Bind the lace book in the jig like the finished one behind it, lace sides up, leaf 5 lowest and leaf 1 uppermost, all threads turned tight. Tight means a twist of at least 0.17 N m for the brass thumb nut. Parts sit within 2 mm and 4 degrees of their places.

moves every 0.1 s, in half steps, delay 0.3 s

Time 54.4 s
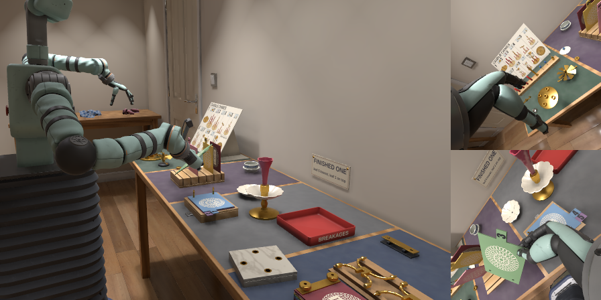C513 R475580550497527596561576481000t513534603i518543605m504544605e411549458 L373545700500600500412500453081t513510603i518411604m503410605e278495682

R527536405507528541500
R526544409506522532500
R523544425503514521500
R518534446499508510500
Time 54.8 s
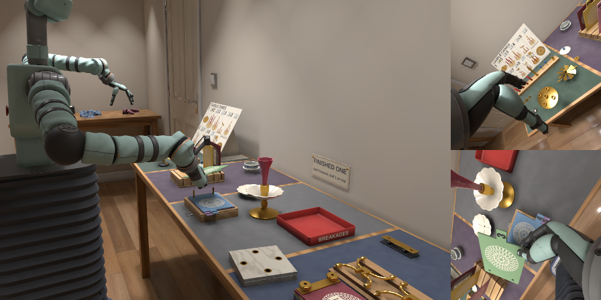C513 R483587528512523597525594475000t513534603i518543605m504544605e409543453 L373545700500600500412500453081t513510603i518411604m503410605e278495682

R509520468
hold
hold
hold
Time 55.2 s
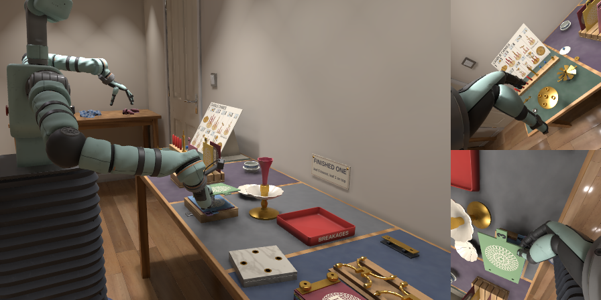C513 R489596511519523595505597476000t513534603i518543605m504544605e409545454 L373545700500600500412500453081t513510603i518411604m503410605e278495682

hold
hold
hold
R499496502
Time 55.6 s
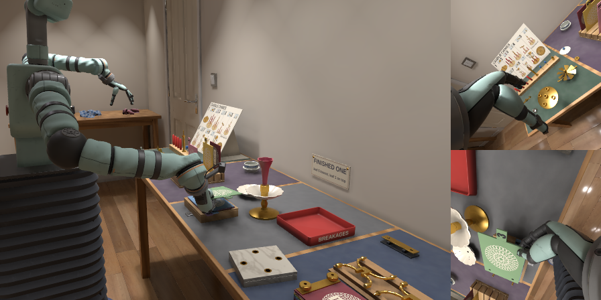C513 R489597510520523595505597475000t513534603i518543605m504544605e409546455 L373545700500600500412500453081t513510603i518411604m503410605e278495682

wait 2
R497496500
hold
R497496500
R494498510503500500500
R487502521506500500500
R484506531507500501500
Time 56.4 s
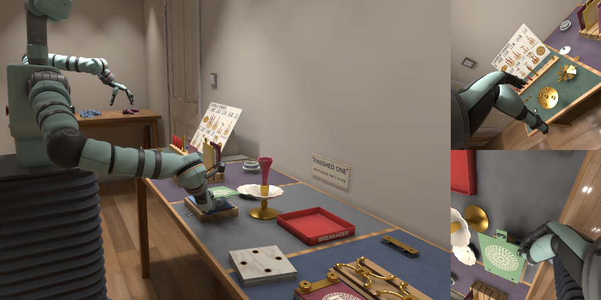C513 R489597510520523595505597475000t513534603i518543605m504544605e409546455 L373545700500600500412500453081t513510603i518411604m503410605e278495682

R481508537507500501500
R480508538507500501500
R480506535507500501500t504527485m500489493
R486506525
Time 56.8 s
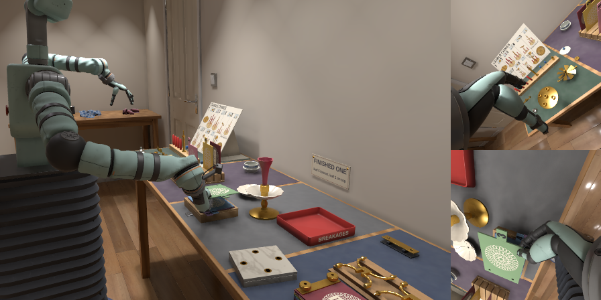C513 R487599516520520596505598479000t513534603i518543605m504544605e408547455 L373545700500600500412500453081t513510603i518411604m503410605e278495682

R491504513
R495500506
hold
hold
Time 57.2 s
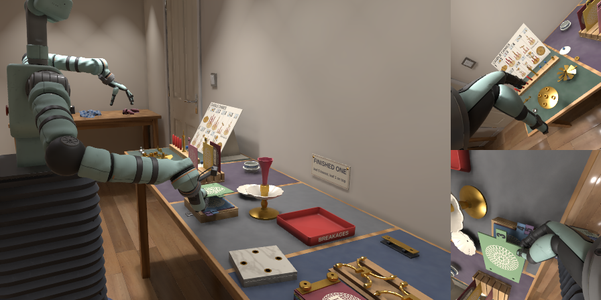C513 R483601522520516597504598483000t514534603i518543605m507544604e407550456 L373545700500600500412500453081t513510603i518411604m503410605e278495682

R500504497507500498500
R500512497511502496500
R498510499m497488493
R499506502
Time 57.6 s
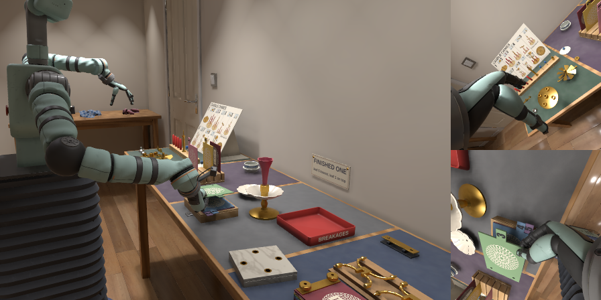C513 R483601523520516597504598483000t514534603i518543605m507543604e407551456 L373545700500600500412500453081t513510603i518411604m503410605e278495682

R496506502
R494506500
R497502497498500499500m499489494
R500500497496500499500
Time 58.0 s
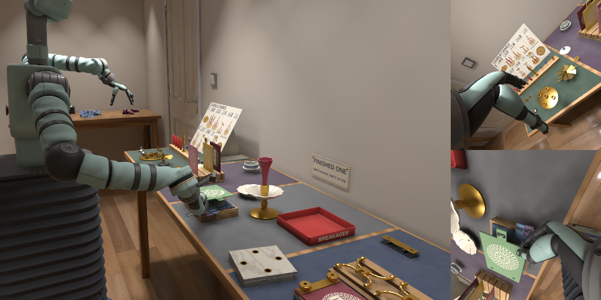C513 R483604523521511597505599487000t514534603i518543605m505543604e406554457 L373545700500600500412500453081t513510603i518411604m503410605e278495682

R500500500494502498500
R499502502493502496500
R497502503490500496500m497488493
R496502502491500498500
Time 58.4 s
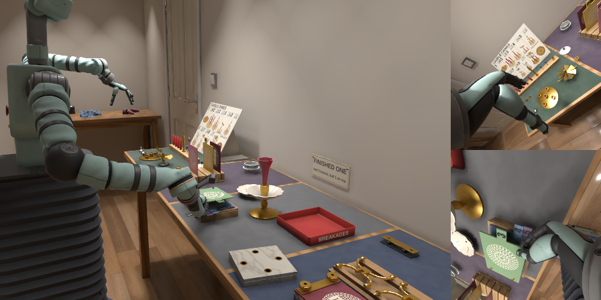C513 R483605522521513597506599485000t514534603i518543605m507543604e406555458 L373545700500600500412500453081t513510603i518411604m503410605e278495682

R497502500496500499500
Rt504529484m498490493
hold
R497500500500500500500
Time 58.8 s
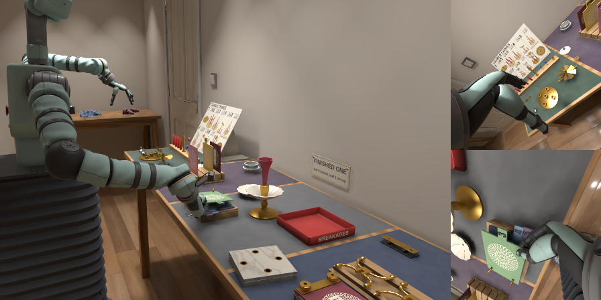C513 R483606523522519596508597479000t514533603i518543605m506542604e406553457 L373545700500600500412500453081t513510603i518411604m503410605e278495682

Rt503529484m499492495
hold
R498498499
R498494499
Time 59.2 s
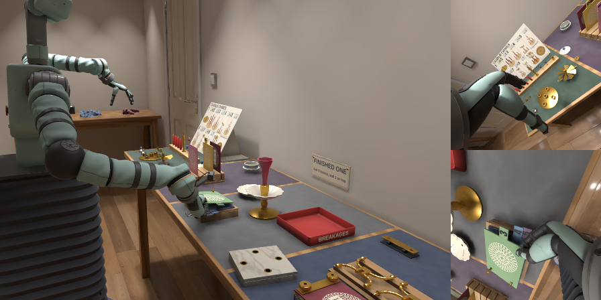C513 R483606523522520596509597478000t515533604i518543605m505541603e406553457 L373545700500600500412500453081t513510603i518411604m503410605e278495682

R501490498501500498500
R500488500503500497500
R499490502503500497500
R496494502501500496500e492510501
R494496500501500496500
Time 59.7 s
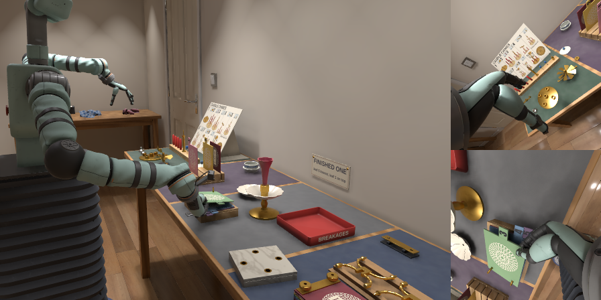C513 R483605523522519596509597479000t515533603i518543605m506542604e406553457 L373545700500600500412500453081t513510603i518411604m503410605e278495682

R497498497503500497500
R500498494503500497500
R500498497
R502498501
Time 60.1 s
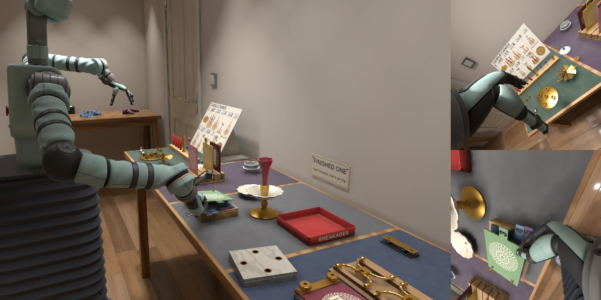C513 R483605523523517596511597480000t515533603i518543605m506542604e405554456 L373545700500600500412500453081t513510603i518411604m503410605e278495682

R499500502
R496500502t502529484
R496498499
R497498497
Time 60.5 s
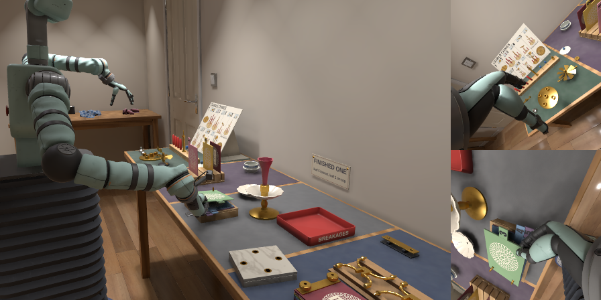C513 R483605523523516596512597481000t515533603i518543605m506542604e404555457 L373545700500600500412500453081t513510603i518411604m503410605e278495682

R498500499
hold
hold
hold
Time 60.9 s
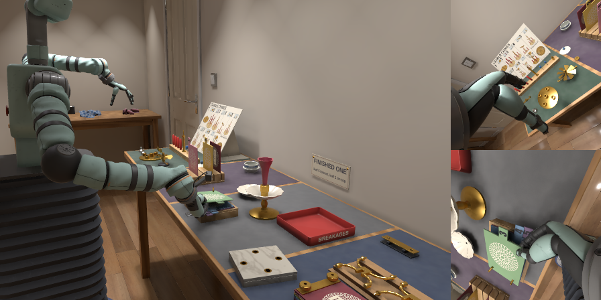C513 R483606523523516596512597481000t515533603i518543605m506542604e404555457 L373545700500600500412500453081t513510603i518411604m503410605e278495682

R500498500494500500500t500516493i499490495m499495497
R501498498490502502500t500499500i500499500m500499500
R503500497483504504500i500501500m500501500
R504500495480504504500t500499500i500502500m500502500
R506498490485502502500t500499500i500502500m501503500
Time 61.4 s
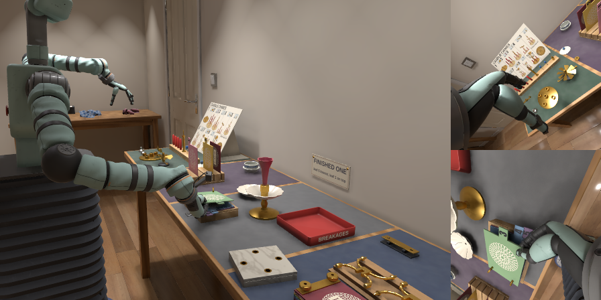C513 R483606523523518596512597479000t515533604i518543605m506542604e405554457 L373545700500600500412500453081t513510603i518411604m503410605e278495682

R510496482490502502500t500498499i500503499m501504500
R514490478t500497499i500504499m501505500
R514482475t500498500i500503500
R510476479i500503501m500503501
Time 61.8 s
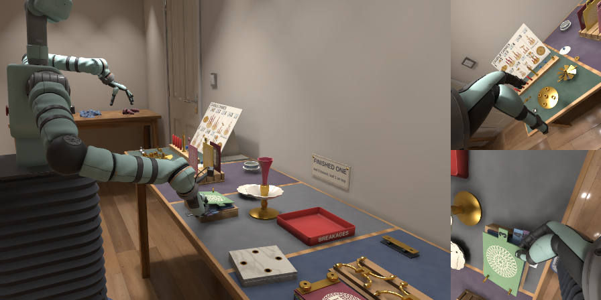C513 R484607522524530592509594467002t515530604i518546605m506543604e408549456 L373545700500600500412500453081t513510603i518411604m503410605e278495682

R506478487t499499501i500502501m499503501
R502486491i500502500m498503501
R500492497
Rt499500500m498502500
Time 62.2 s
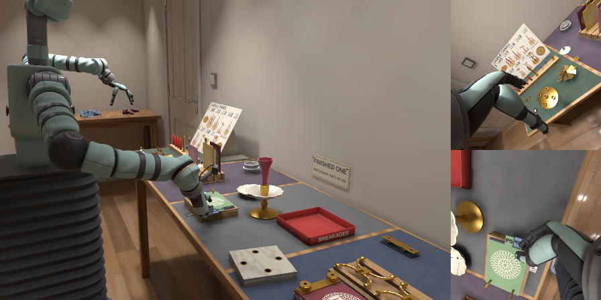C513 R487604517525532591508593465008t514528604i518550605m507548604e409547455 L373545700500600500412500453081t513510603i518411604m503410605e278495682

Rt499500500
R499496502498498499500m499501500
R498488517497492492500
R500476537495484485500
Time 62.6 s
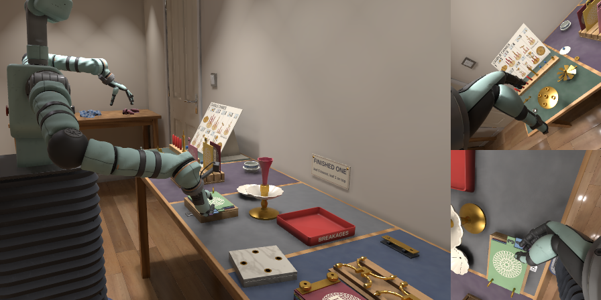C513 R488603516525532591509593465012t513527604i518551605m504551605e410546455 L373545700500600500412500453081t513510603i518411604m503410605e278495682

R500464567488472474500
R501456591485462463500
R503454600483458459500
R503454603483458459500
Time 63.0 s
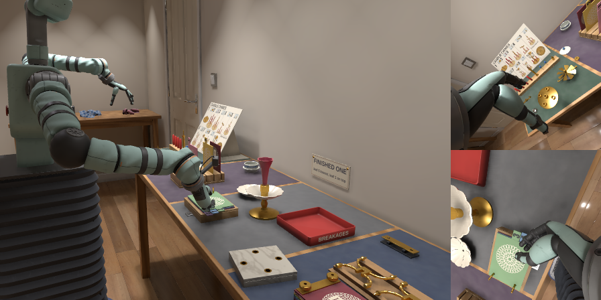C513 R488600522519534592520591463012t513527604i518551605m504552605e411546455 L373545700500600500412500453081t513510603i518411604m503410605e278495682

R500456603483458459500e537524543
R499456602483458459500
R500458603483458459500
R500462603483458459500
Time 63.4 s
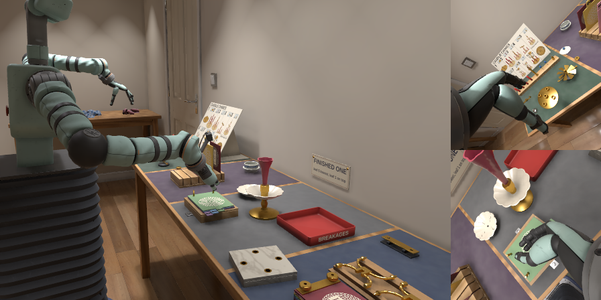C513 R488591545501542591558574465012t513527604i518551605m504552605e418547461 L373545700500600500412500453081t513510603i518411604m503410605e278495682

R500464603484458457500
R500466603484458457500
R499468602483458459500
R499470602483458459500
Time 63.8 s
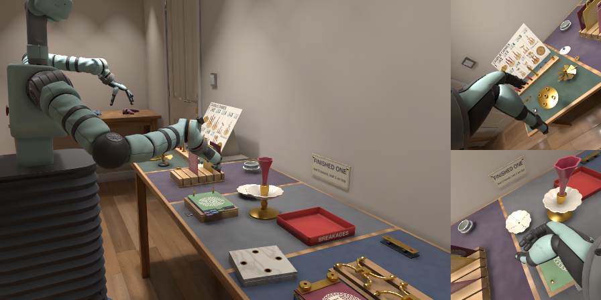C513 R487583568489556582587546481012t513527604i518551605m504552605e427552473 L373545700500600500412500453081t513510603i518411604m503410605e278495682

R499474602483458459500
R499476602484458460500
R499478605486462464500
R499482602488470468500
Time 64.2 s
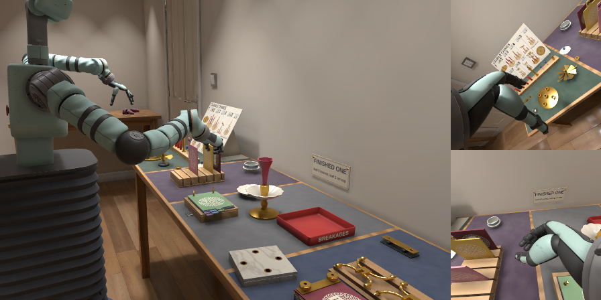C513 R487577594484572567599511512012t513527604i518551605m504552605e438553494 L373545700500600500412500453081t513510603i518411604m503410605e278495682

R497486580493482481500
R497490553498492493500
R500494524
R500496503
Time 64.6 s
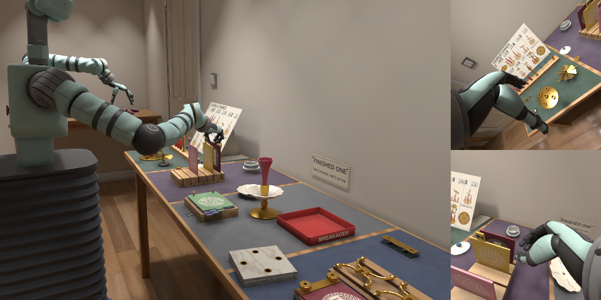C513 R486574613487581557594491533012t513527604i518551605m504552605e443552509 L373545700500600500412500453081t513510603i518411604m503410605e278495682

hold
hold
hold
hold
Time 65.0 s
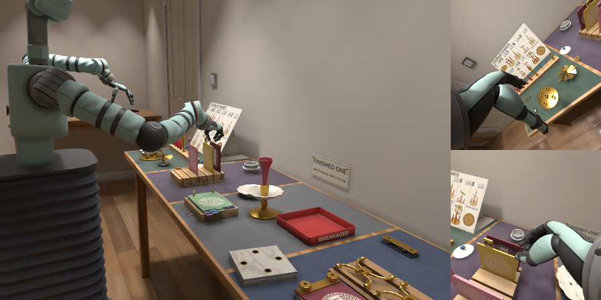C513 R486573619487581557593490535012t513527604i518551605m504552605e444551516 L373545700500600500412500453081t513510603i518411604m503410605e278495682

R500498497
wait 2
R498504499
R497512500
R496522505
R495530509500500497500
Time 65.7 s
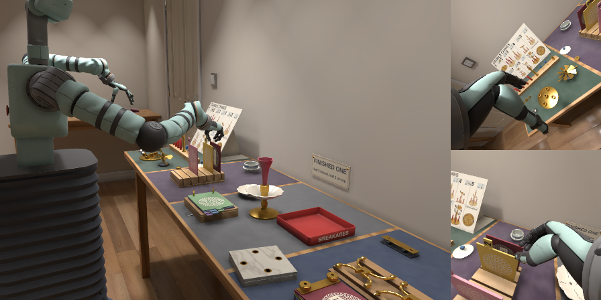C513 R486573618487581557593490535012t513527604i518551605m504552605e444551516 L373545700500600500412500453081t513510603i518411604m503410605e278495682

R496530507
R495524506
R497514503
R499508502500502500500
